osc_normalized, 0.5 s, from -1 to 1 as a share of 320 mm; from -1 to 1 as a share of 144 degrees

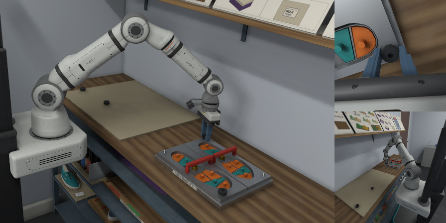R 583 -329 53, 0 0 -100, 29 96 0, 30. Base. Camera -442 -1271 763, 59 69 -41, 78 -62 9

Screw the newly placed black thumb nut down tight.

[0.001, 0.000, -0.001, -0.004, 0.000, 0.118, 0.33, 0.000, 0.000, 0.000]
